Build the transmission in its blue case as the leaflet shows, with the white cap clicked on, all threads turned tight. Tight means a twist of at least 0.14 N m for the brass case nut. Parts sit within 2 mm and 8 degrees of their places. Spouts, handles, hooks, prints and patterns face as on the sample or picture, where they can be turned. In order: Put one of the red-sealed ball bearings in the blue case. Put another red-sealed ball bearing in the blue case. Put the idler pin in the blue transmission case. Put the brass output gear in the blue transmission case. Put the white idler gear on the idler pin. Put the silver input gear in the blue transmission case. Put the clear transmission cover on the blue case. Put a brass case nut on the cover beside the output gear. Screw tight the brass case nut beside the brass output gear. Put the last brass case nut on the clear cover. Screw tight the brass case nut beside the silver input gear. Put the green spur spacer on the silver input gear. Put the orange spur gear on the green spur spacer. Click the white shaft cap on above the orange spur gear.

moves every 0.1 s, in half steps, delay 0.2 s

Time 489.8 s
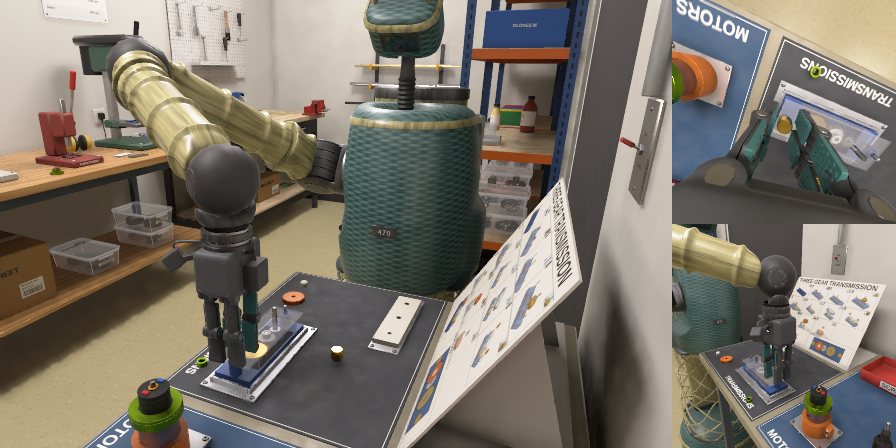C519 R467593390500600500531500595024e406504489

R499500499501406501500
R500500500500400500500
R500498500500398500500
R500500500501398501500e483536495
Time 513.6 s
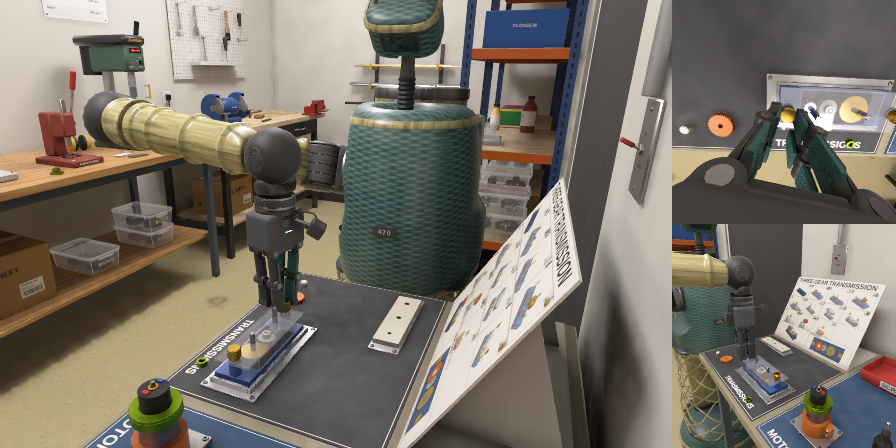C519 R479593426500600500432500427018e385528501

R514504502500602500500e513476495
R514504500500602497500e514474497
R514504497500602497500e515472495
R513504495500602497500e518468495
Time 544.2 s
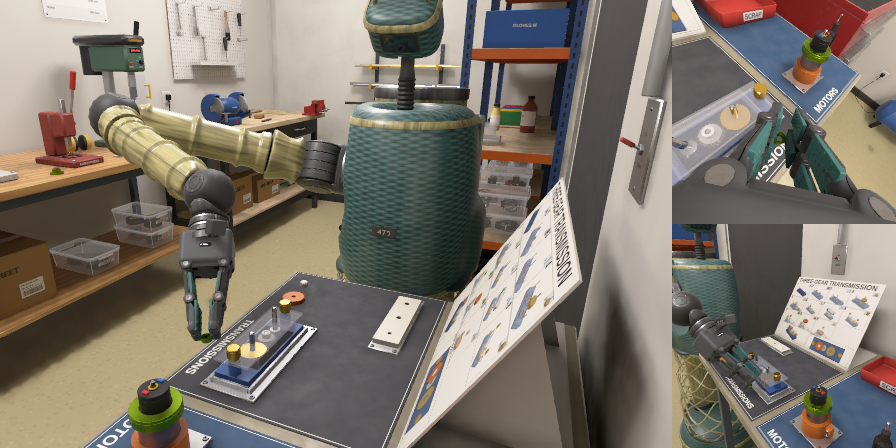C519 R455591403508566425401500489015e371531535

R557464527500536500500
R560474529500536500500
R562484531501536501500
R559494528501532501500
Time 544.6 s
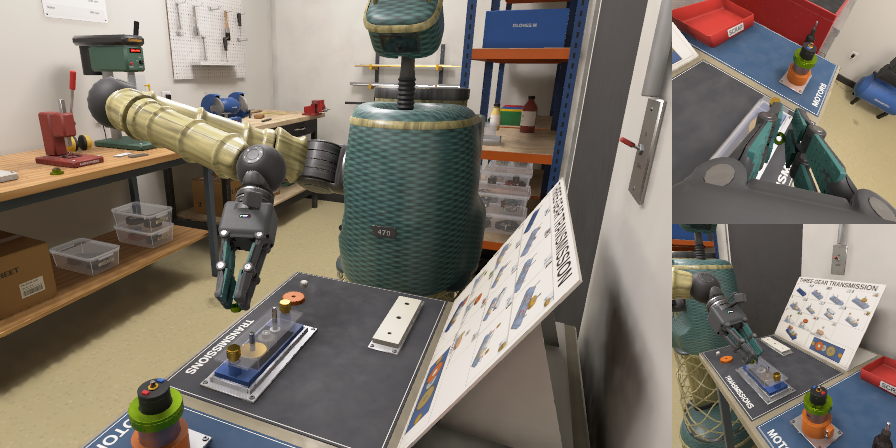C519 R466582408488566426401501516015e377522524

R550502523500526500500
R530512515500518500500
R513518507500510500500
hold
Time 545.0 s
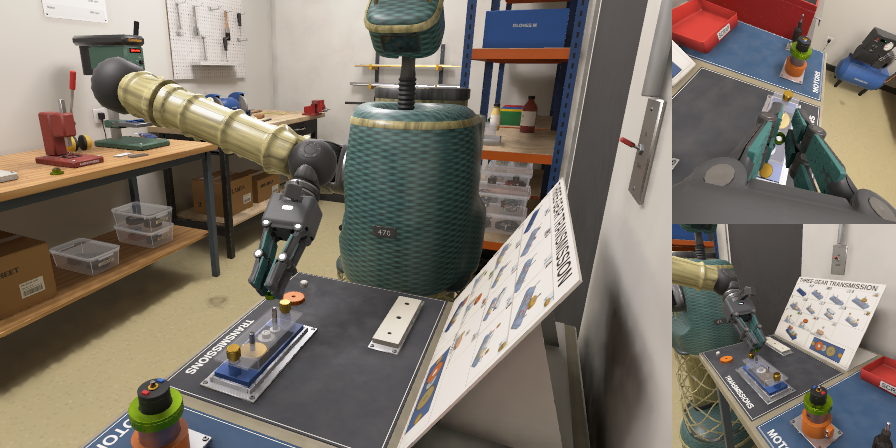C519 R477581414472566430407500537015e388512508

R501504501
hold
hold
hold
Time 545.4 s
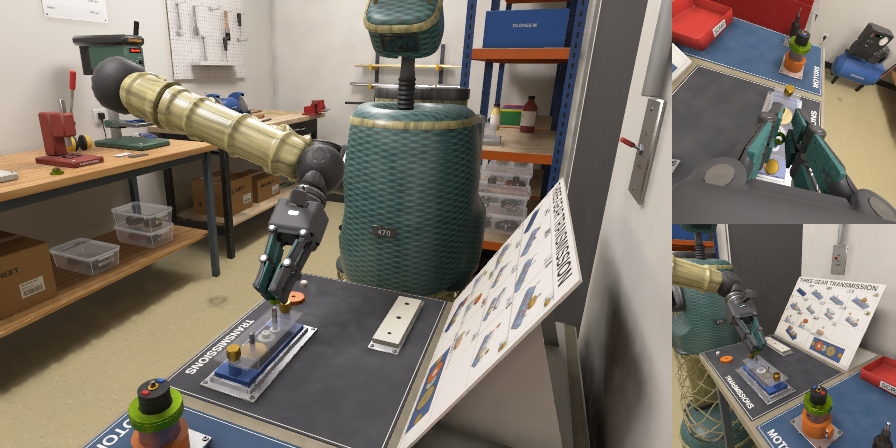C519 R478583415470566431408500540015e391512504

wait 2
R499506499
R497510497
R499514499
R500514500
R503518500
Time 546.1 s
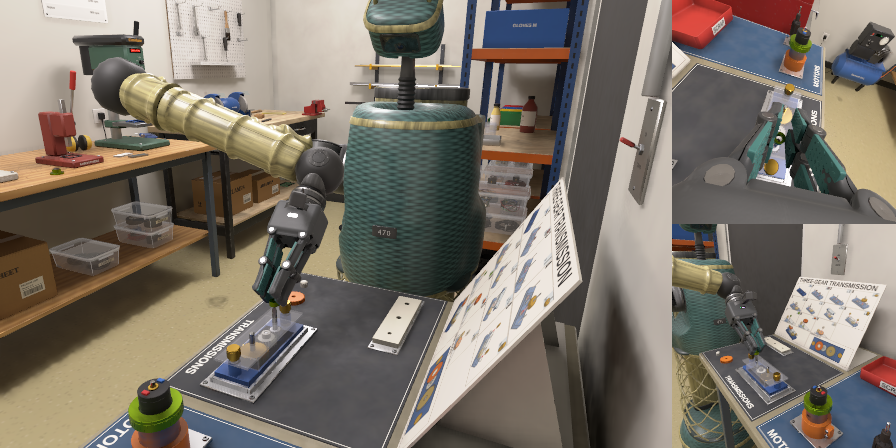C519 R478585414470566431408500540015e390513504

R503520500
R500520500
R500520500
R500514500
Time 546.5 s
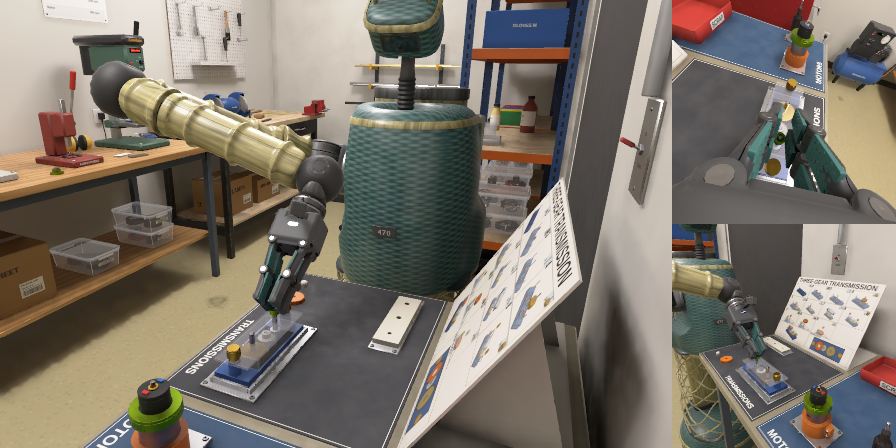C519 R478589414470566431408500540015e390514502

R500508500
hold
hold
hold
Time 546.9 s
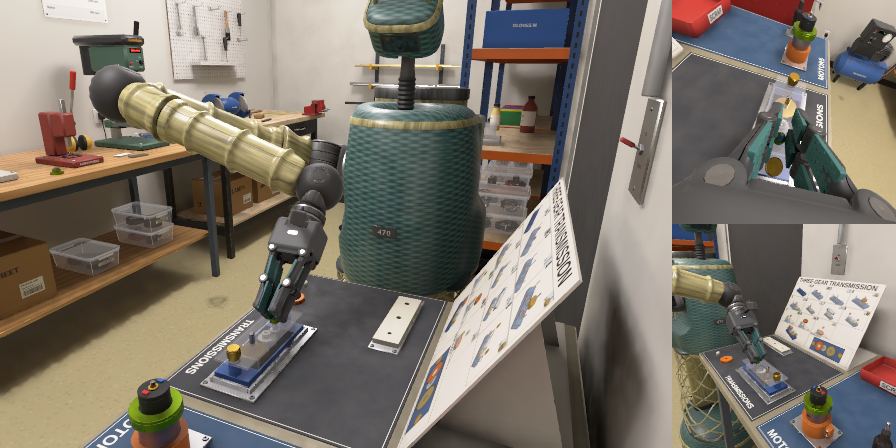C519 R478592414470566431408500540015e390516501

R500502500501500499510
R500502500501500499509
hold
hold
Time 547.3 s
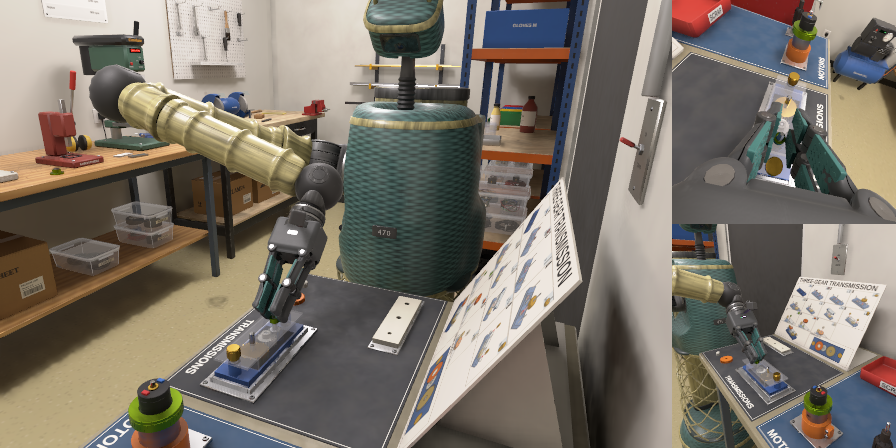C519 R478592415471566431408501540022e390516501

R500494500501504501500
R500478503501508501500
R503466520501518499500
R507466545504530496500e524472487
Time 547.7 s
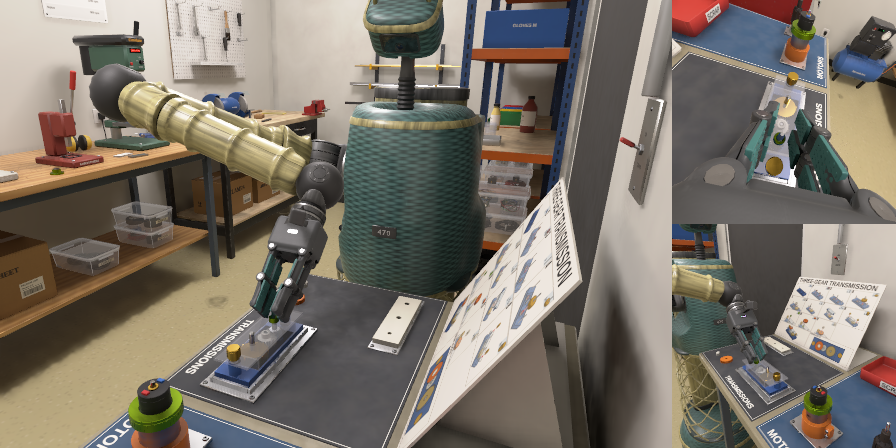C519 R477591415469566432409500541024e391515501

R509476563507540496500
R508486573507546496500
R507496578506546497537
R507504580507546496500e548452482
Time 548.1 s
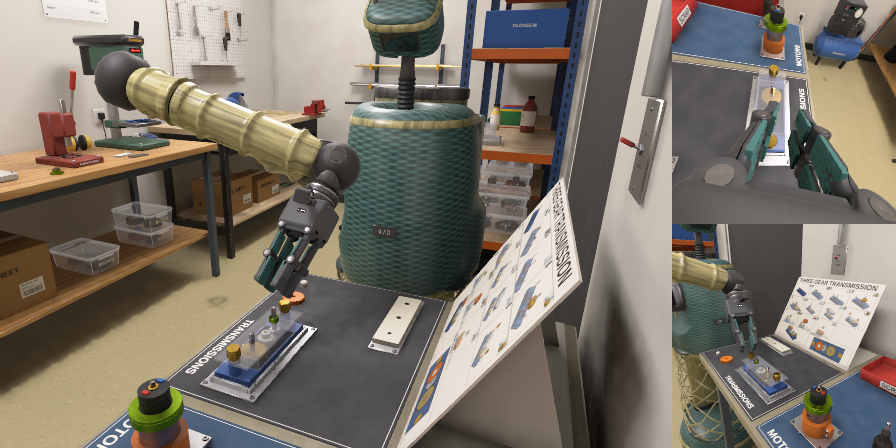C519 R478584425456569443422501562024e395509499

R508514579505546494500e561428491
R509522578505548494500e563428491
R508530568505544494500e555450486
R503540549505538494500e546464483
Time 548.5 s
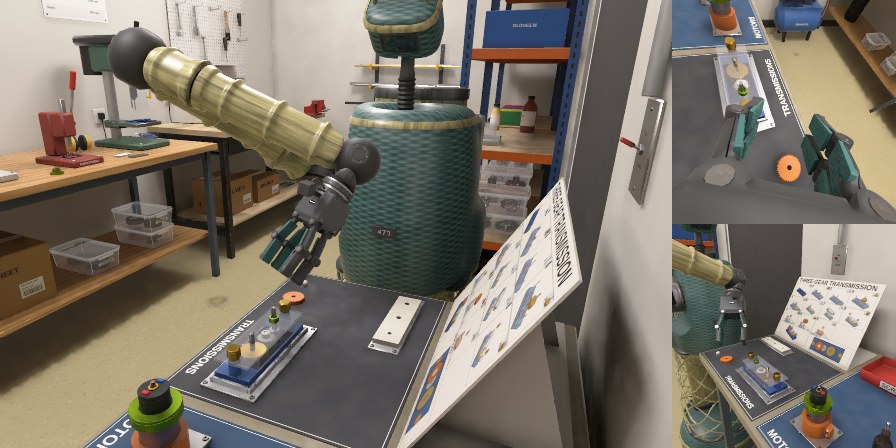C519 R480586442442573463447501585061e405499495

R501540531504530496500e539476482
R503530514503518497500
R502518504501508499500
R499508501501504499500
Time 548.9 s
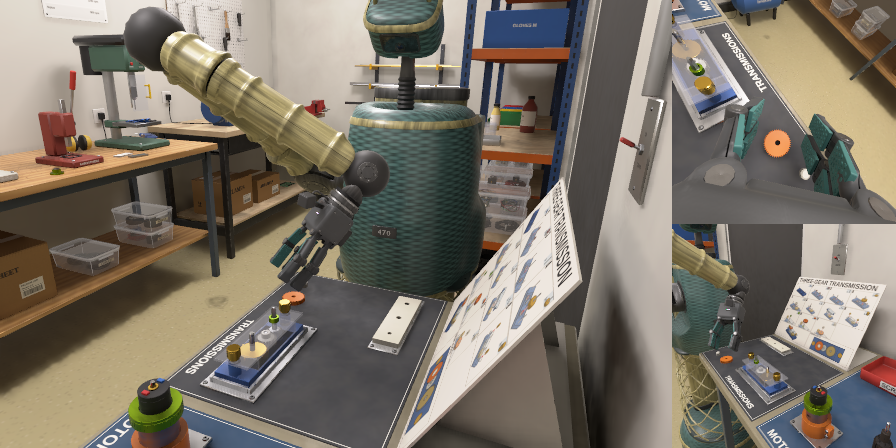C519 R480594452437575481470500595061e415490492

hold
hold
hold
hold
hold
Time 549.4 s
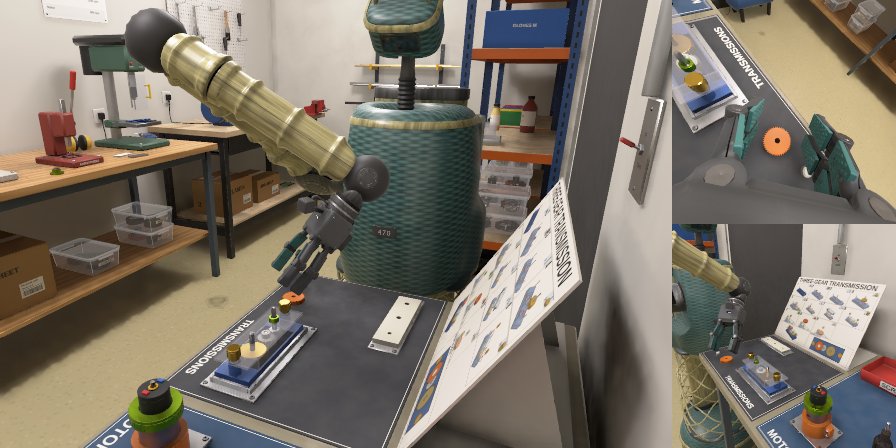C519 R480595452437576483473499596061e416491490

hold
R500510500
R500522500500500500490
R500528500
R499526501
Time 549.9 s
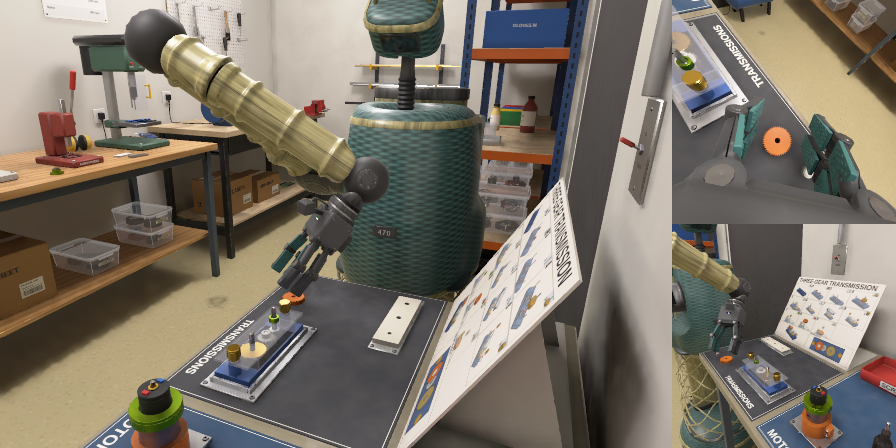C519 R480597452437576483473499596061e416491490

R500520503
R501514501
hold
R501502499
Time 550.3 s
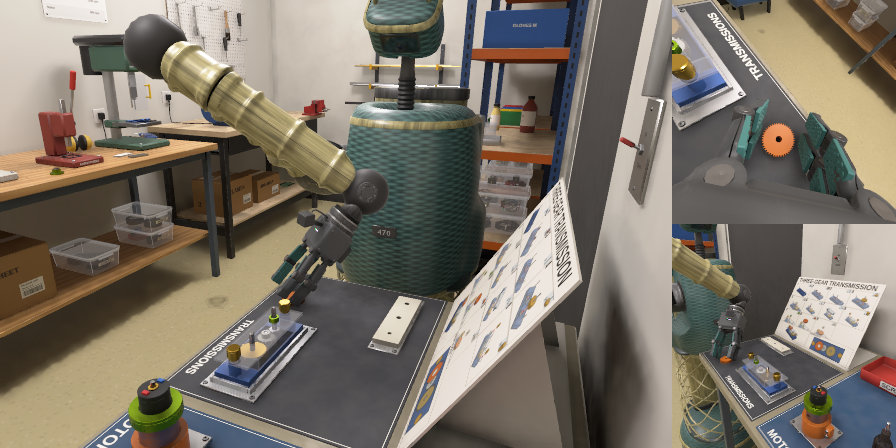C519 R480602453437576483473499596051e417494487

R500500500499500499486
hold
hold
hold
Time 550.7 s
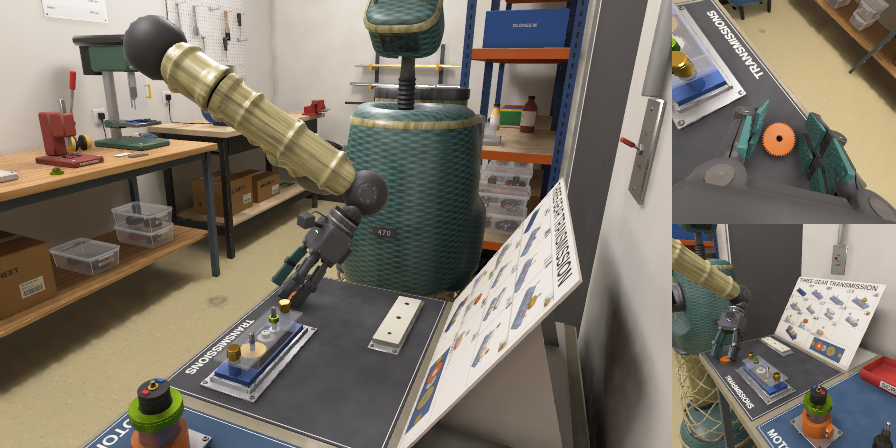C519 R480602453438576483473500596044e417494486

hold
R501502499500500500493
R501502499500500500504
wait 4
R500486497500496500500
R500468494500490500500
R499446483500482500500e480480539
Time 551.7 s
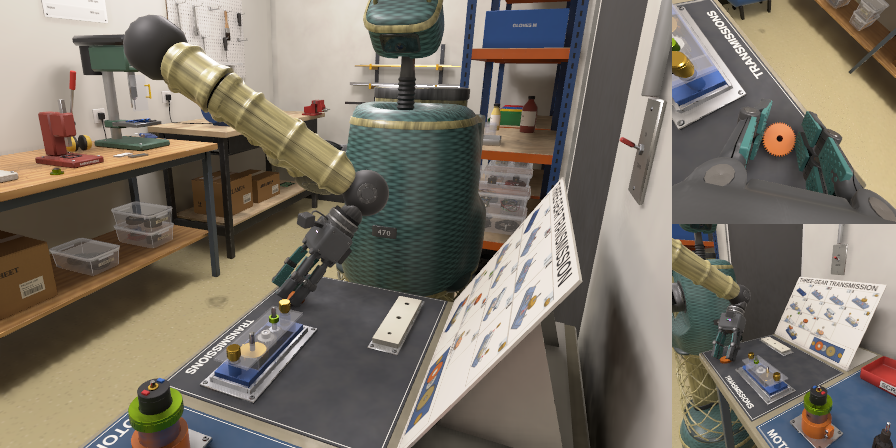C519 R480602453438576482472500596042e417494486

R498434468499474501500e473482549
R494438448499468501500
R494444434500466500500
R493456425500466500500
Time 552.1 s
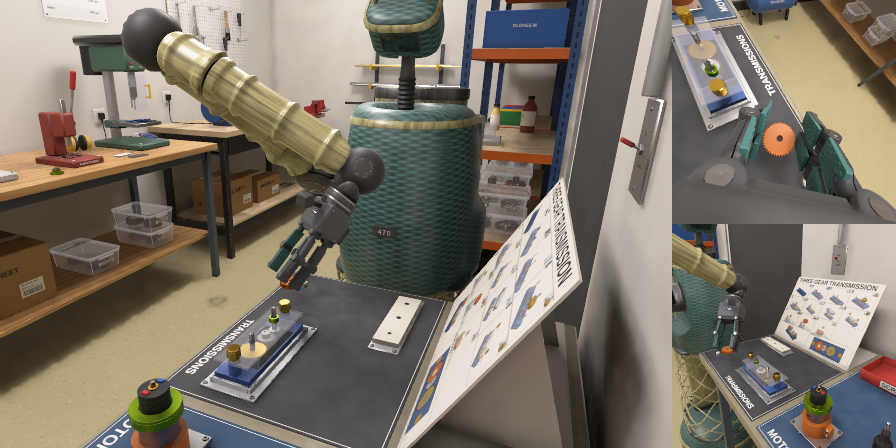C519 R480591447441576473458500591042e413490494

R493466417499466501500
R493476414499466501500
R495484415499466501500
R493496425497472500500e476528499
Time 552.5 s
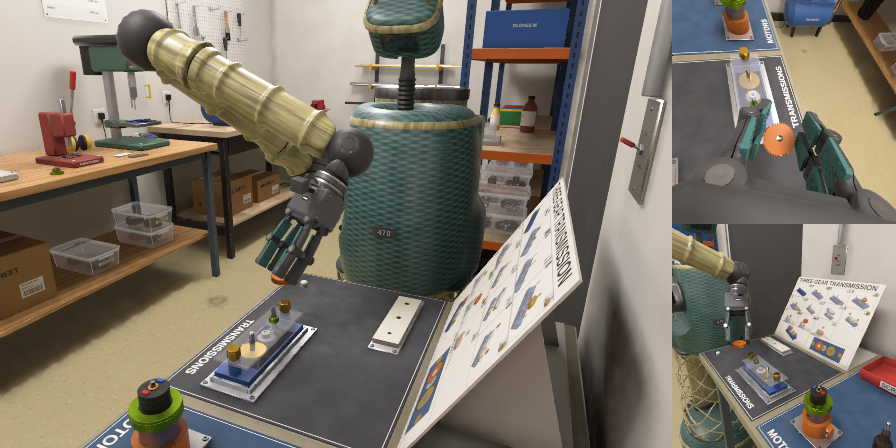C519 R478582430450576459436499577042e408490501

R494506439499476499500
R496516463499482499500
R501518484
R501512496499496501500
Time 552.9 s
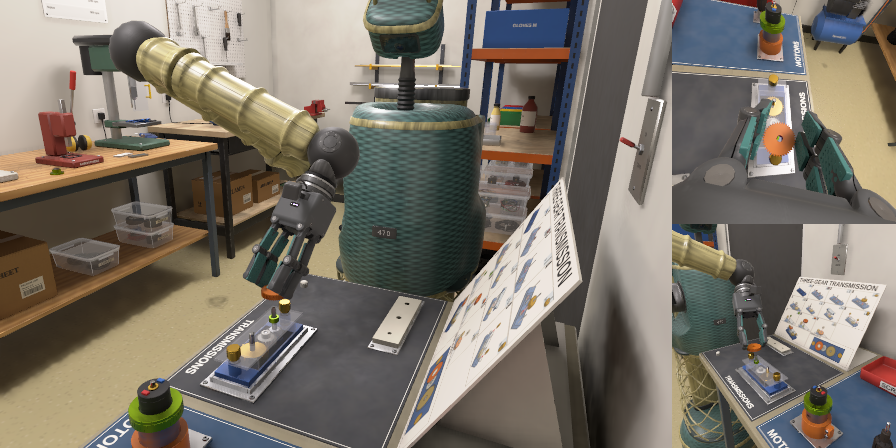C519 R477581415459577450422499563042e403495502

hold
hold
hold
hold
hold
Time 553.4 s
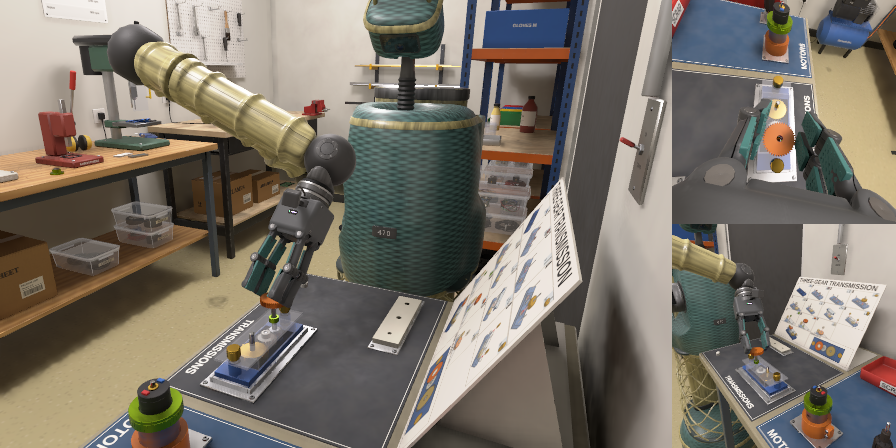C519 R477583414461576448420500560042e402497501

hold
R500506500
R499512501
R499516501
R501516501
R503518500
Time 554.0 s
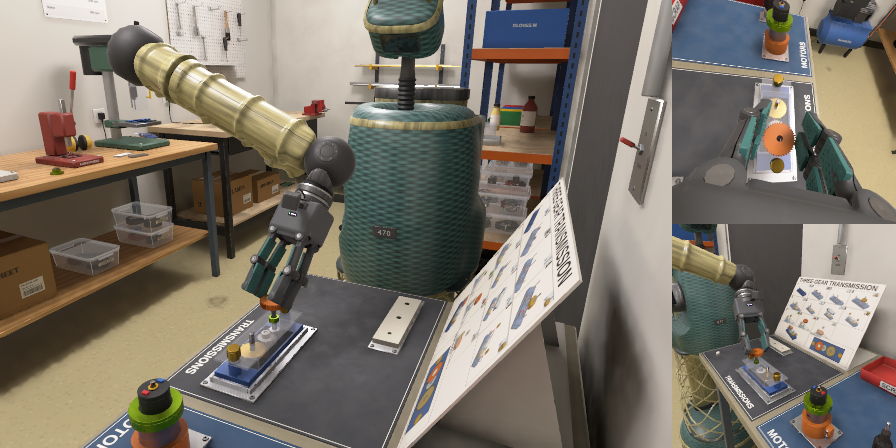C519 R477585414461576448420500560042e402498500

R501520499
R500516500
R501510501
hold
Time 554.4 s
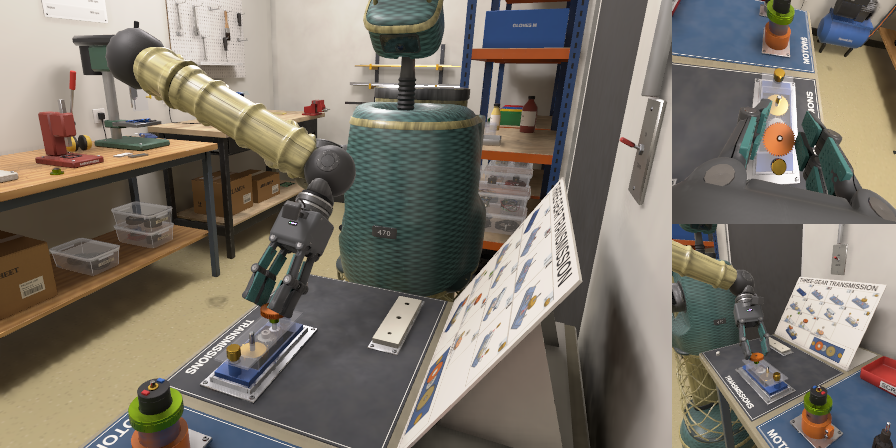C519 R477589414461576448420500560042e402499499

hold
R500502500501500499510
R500502500501500499509
hold
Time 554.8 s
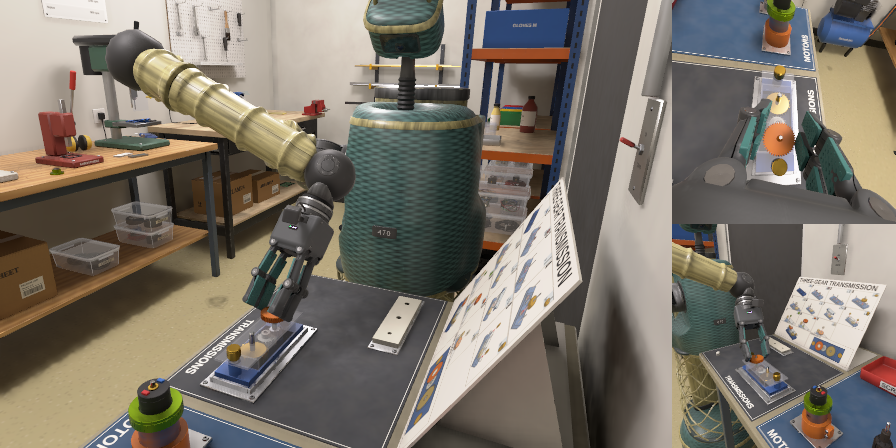C519 R477590414460576448420500560042e402500498

hold
R500496500
R501484501500496500500
R503472506500488500500
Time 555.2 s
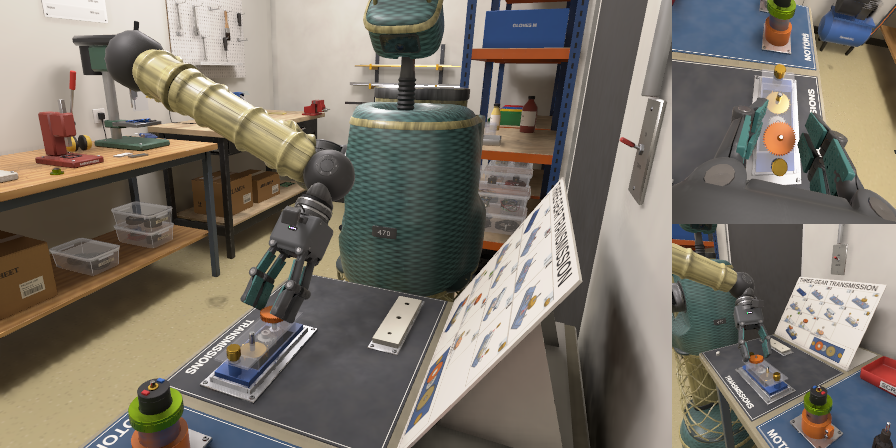C519 R477590414461576449420500560051e402500498

R505472521501472499500
R508476535504456498500
R510482545504446498500
R511490549504444498481e433538586
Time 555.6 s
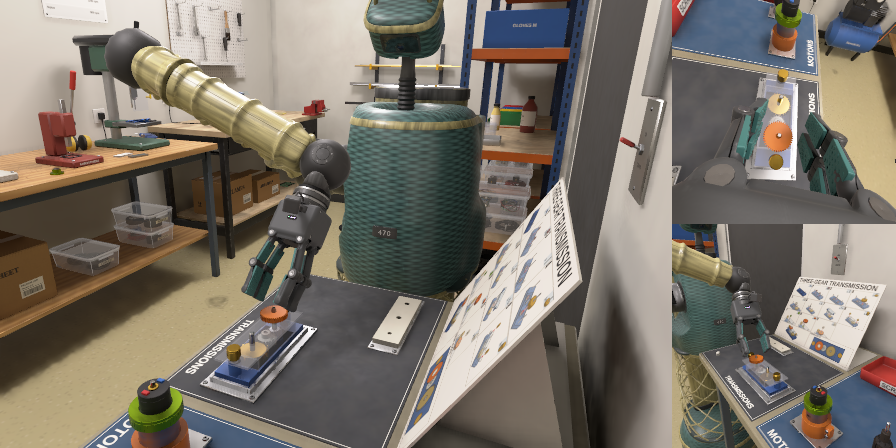C519 R477586416467577445414500551051e399499504

R511494549506444500500
R511498549507444498500
R514498552507442498500
R514500552506442500500
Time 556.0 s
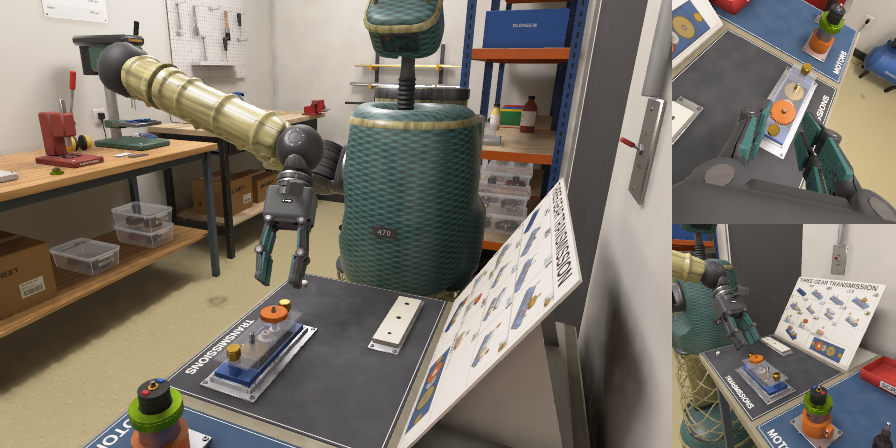C519 R480583426492579439401499513033e386505522

R513502551504444501500
R514504552506444503500e466546556
R516504553506444503500
R514506552506444503500
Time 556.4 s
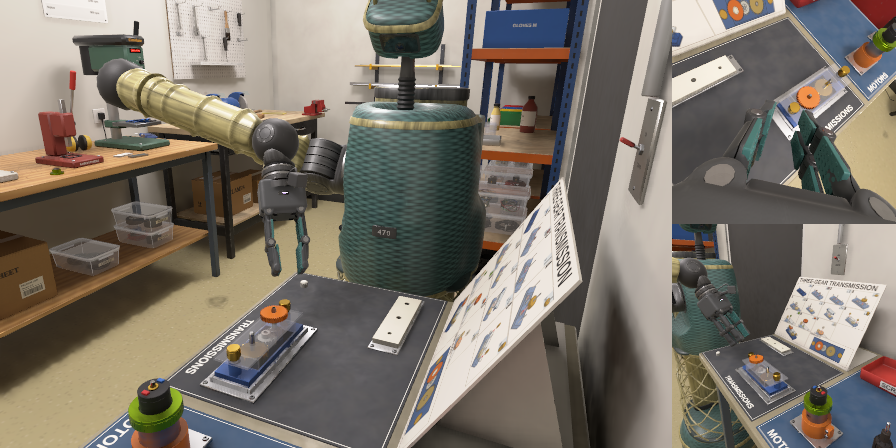C519 R482583437517582445405500470032e376514538

R513510553506444503500
R514512555506442503500
R514514555504442504500
R514518552504444504500
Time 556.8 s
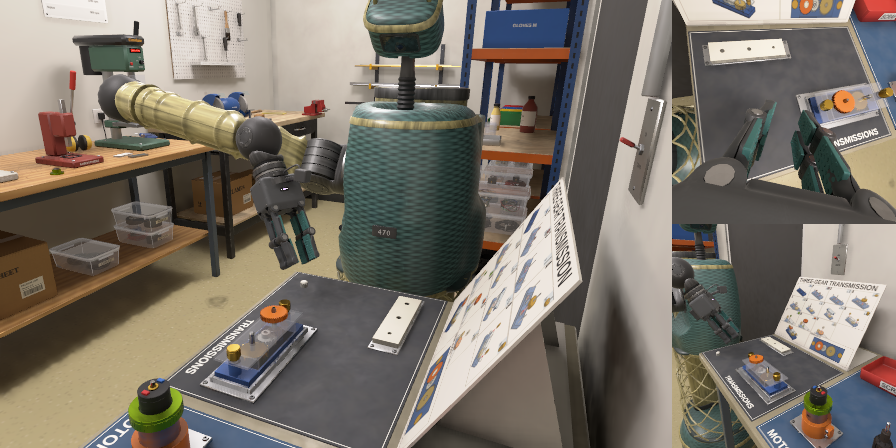C519 R485584449536584459425499434032e371522548

R513522551506444505500e490534493
R511528549506444505500
R510532539503448506500
R508532527502456504500
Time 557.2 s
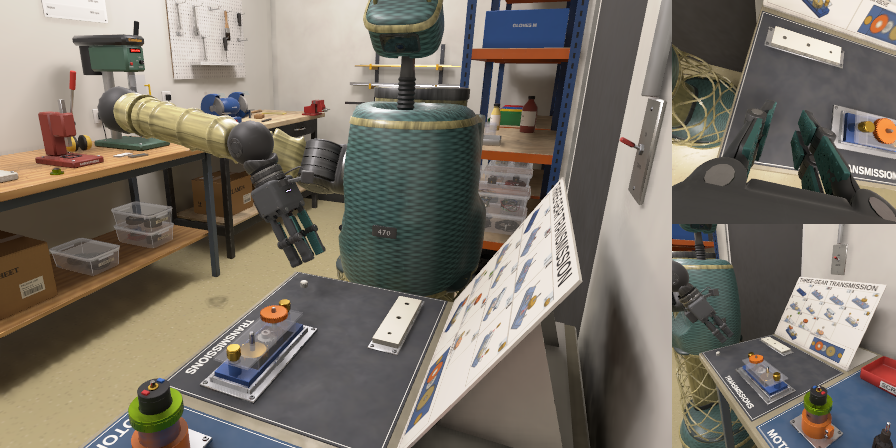C519 R488588461546586479459499409032e369530550

R505526515503472503500
R503520506501484501500
R501512501
hold
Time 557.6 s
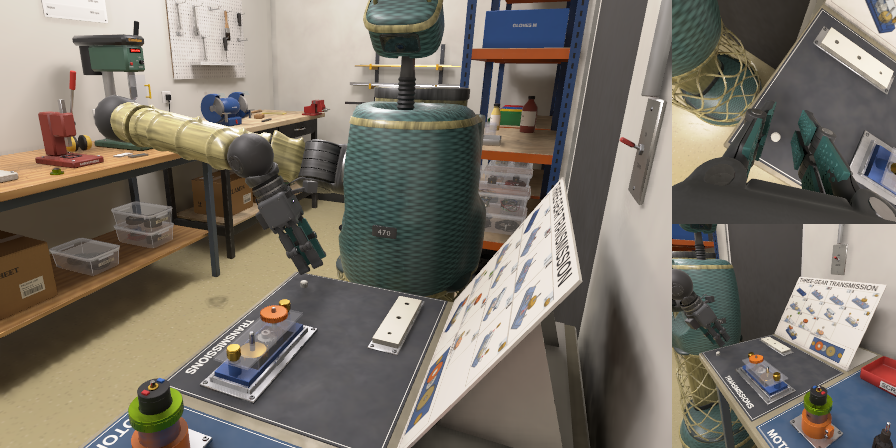C519 R490594467548587495490500401032e368534545

hold
hold
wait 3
R501510501
R501520501500500500490
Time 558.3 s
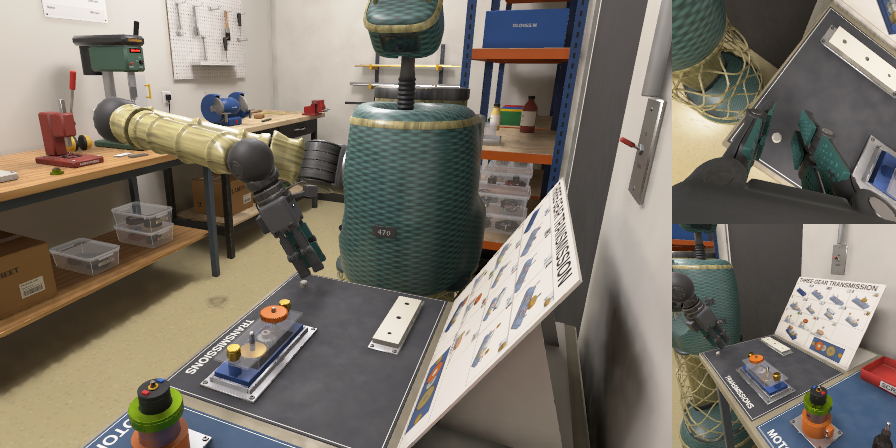C519 R490596468548588496493500400032e368534544

R501526501
R500526500
R501520499
R501512499
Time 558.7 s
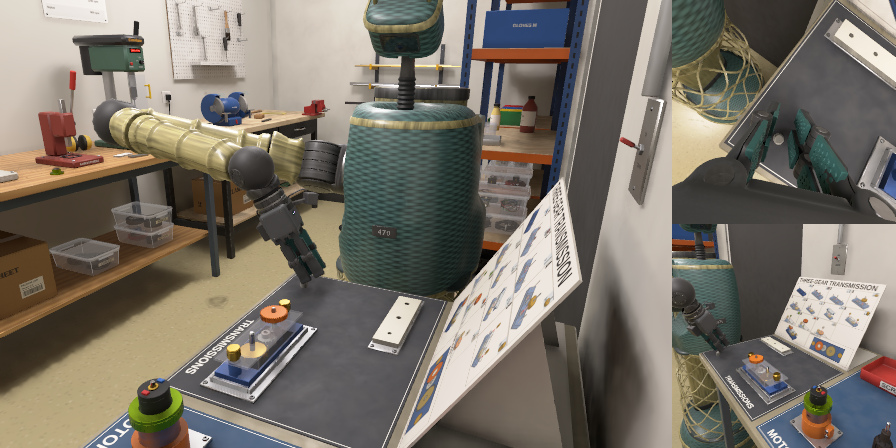C519 R490600468548588497493500400022e368535544

R500508500
hold
hold
R500500500500500500486
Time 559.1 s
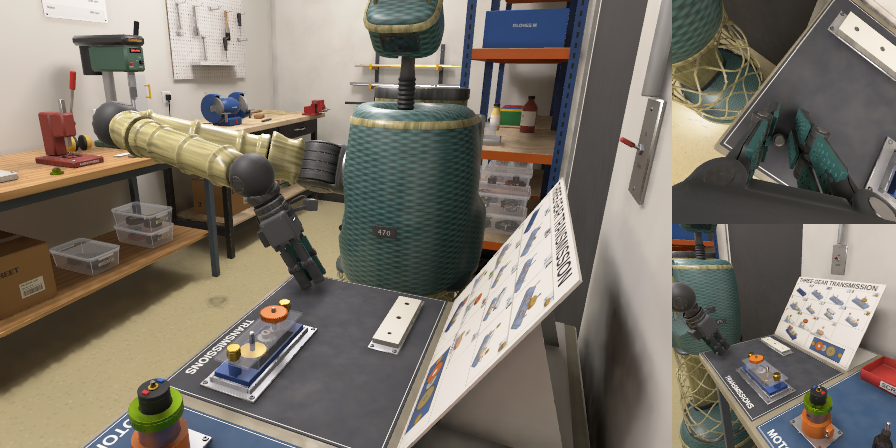C519 R490603468548588496493500400022e368537543

hold
hold
R503500500
hold
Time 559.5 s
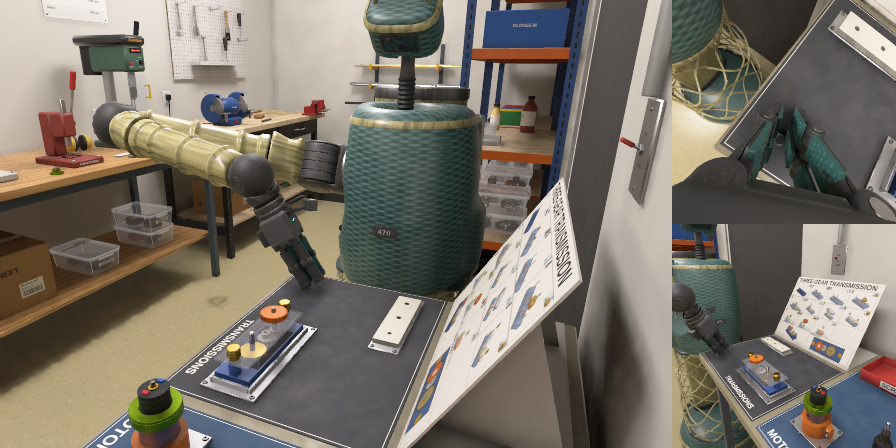C519 R490603468548587496493500400014e367537543

R500500500500500500494
R500500500
hold
hold
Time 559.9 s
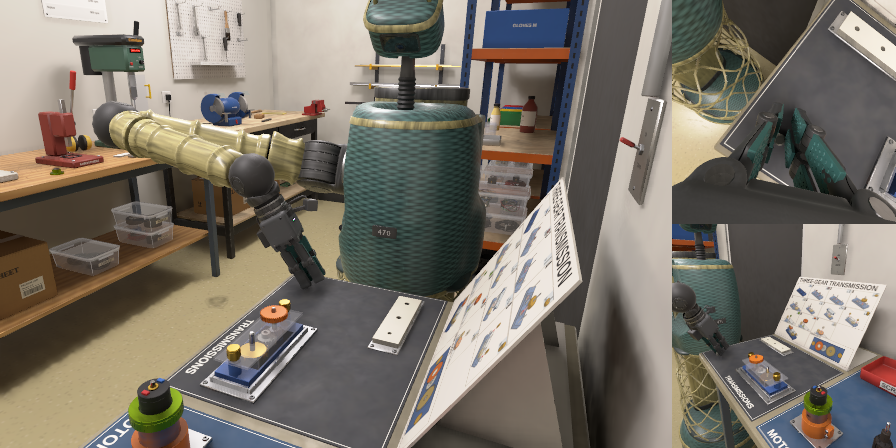C519 R490603468548587496493500400014e367537543

R501486499500504500500
R501472496500510500500
R500460489500520500500
R498454479500530500500
R495454468500534500500
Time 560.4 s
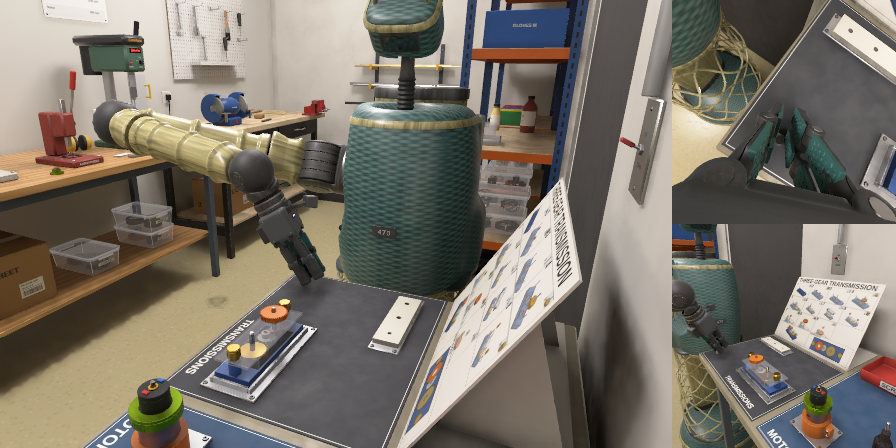C519 R490600468548587495489500401014e368535544

R495458459500536500500
R493464452500536500500
R491470451500536500500
R491474448499536499500
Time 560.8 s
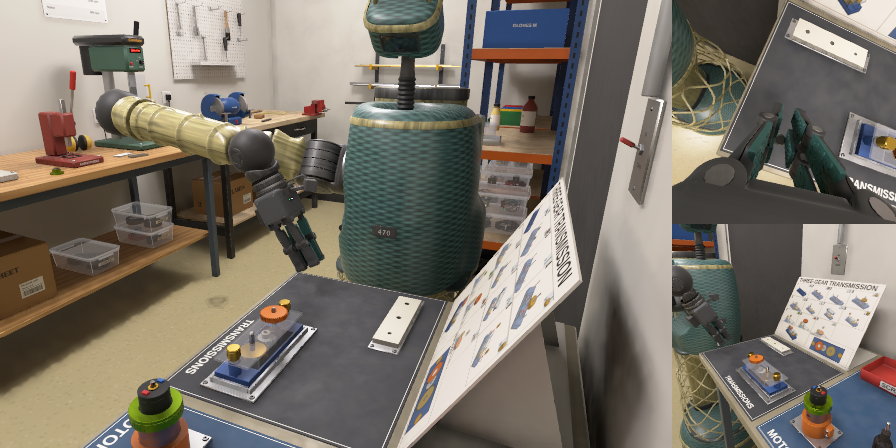C519 R489590461545588483465500406014e369529546

R490476444499536499500e511476483
R490480444500534500500
R490482444499536501500
R488484445499536501500
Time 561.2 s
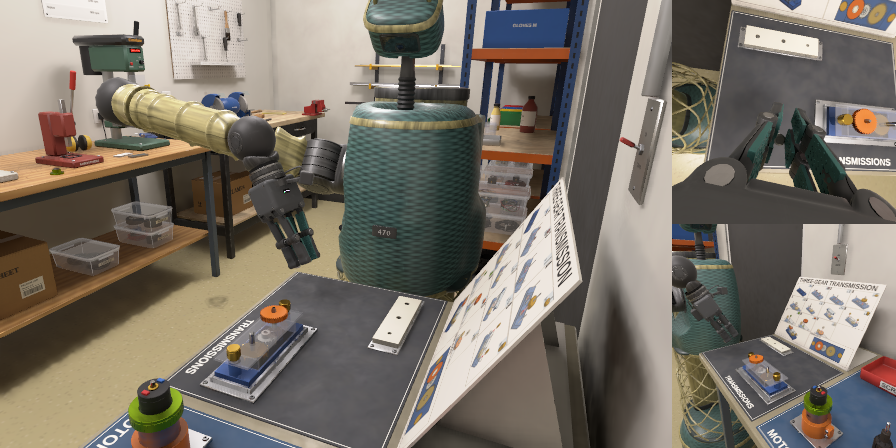C519 R486585449539588472441501419014e372523543

R488486445499536499500
R490490444499536499500
R488490442499536501500
R488492442499536501500
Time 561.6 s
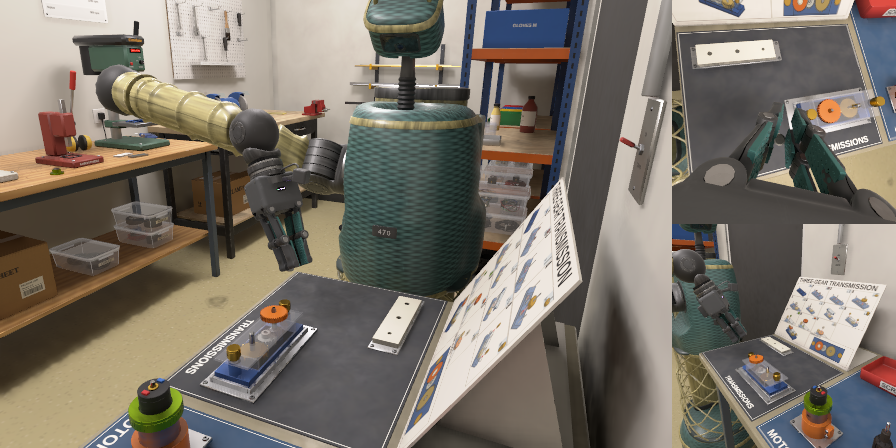C519 R484581437530588463421501438014e376515537

R490496444500536500500
R487500444500536500500
R488504445499534501500e527478457
R490508452499532501500
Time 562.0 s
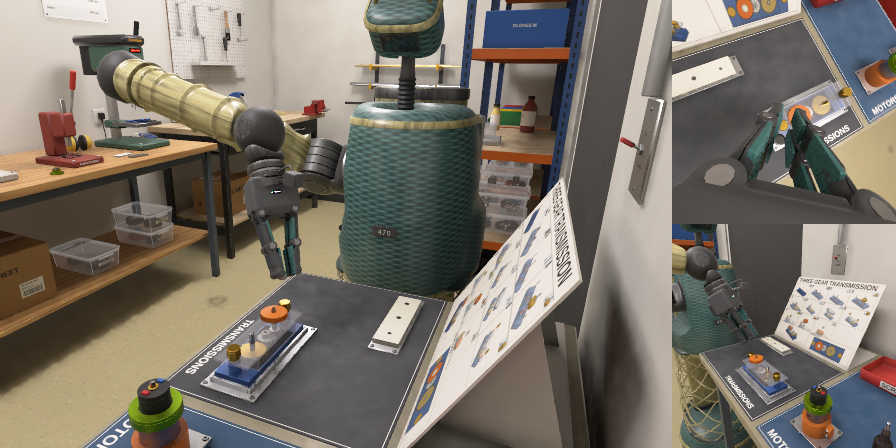C519 R481580424519588456407501462014e382507529

R492512462500526500500
R494514478500518500500
R497516492499510501500
R501510499
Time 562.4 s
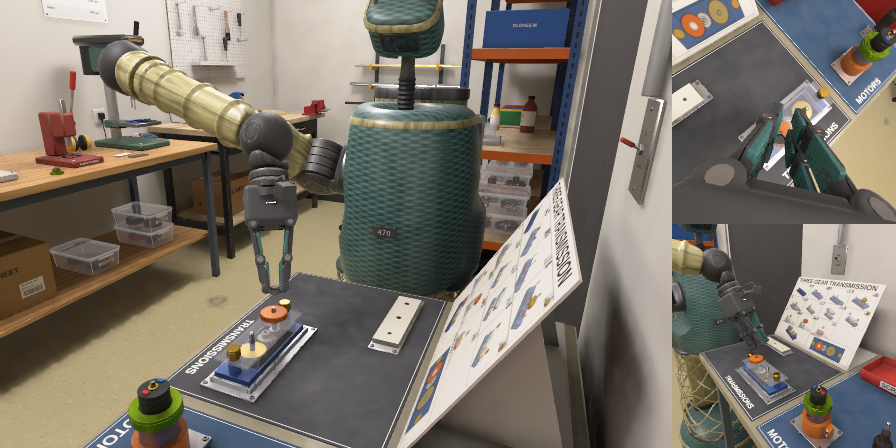C519 R479582413508588453401501485014e388503520

hold
R501500501500500500500
R500500500
hold
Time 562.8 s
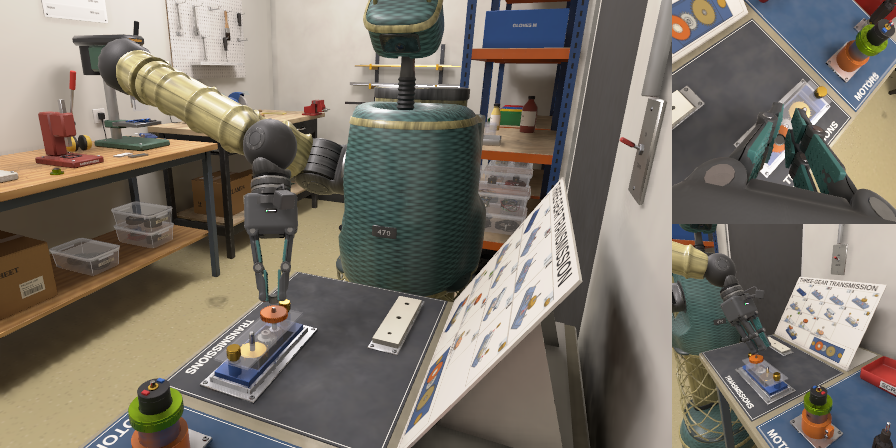C519 R478584412505588452401500489014e389503518

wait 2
R500504500
R500510500
R500514500
R501514501
